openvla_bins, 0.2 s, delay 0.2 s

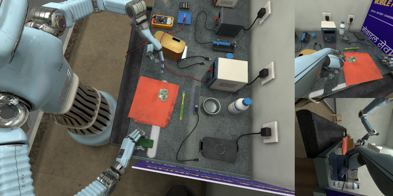R -24 217 842, 77 19 61, 4 -97 25, 40, tips 16 60 127, 25 118 128, 7 117 128, -11 109 122, -28 112 106. L 6 -171 853, -47 74 48, -88 -38 -28, 0, tips 34 -119 86, 32 -167 127, 6 -62 69, -9 -58 63, -21 -58 56. Camera 889, -1 -30 -95

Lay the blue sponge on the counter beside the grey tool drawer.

128 128 128 128 128 128 122 128 122 129 128 133 128 128 134 128 128 135 128 128 136 128 128 128 128 128 128 128 0 128 128 128 128 128 128 128 128 128 128 128 128 128 128 128
